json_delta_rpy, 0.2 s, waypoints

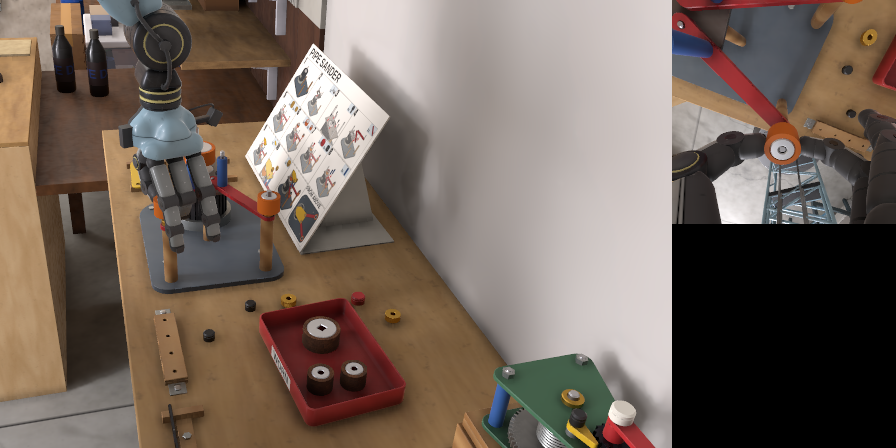R 503 -106 993, 0 0 -100, -34 -94 0, 31, tips 0 -30 157, 30 95 176, 0 25 160, -30 95 176. Camera -220 -833 1572, 75 43 -51, 53 -84 7

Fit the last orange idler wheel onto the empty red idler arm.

{"arm": {"position": {"x": 0.3, "y": 0.0, "z": -10.9}, "rotation": {"roll": 0.0, "pitch": -0.1, "yaw": -0.6}, "grip": 0.11, "thumb": {"thumb_x": 0.0, "thumb_y": 11.4, "thumb_z": -4.8}, "index": {"index_x": 0.0, "index_y": 0.6, "index_z": -0.2}, "middle": {"middle_x": 0.0, "middle_y": -19.8, "middle_z": -9.1}, "ring": {"ring_x": 0.0, "ring_y": 0.9, "ring_z": -0.7}}}
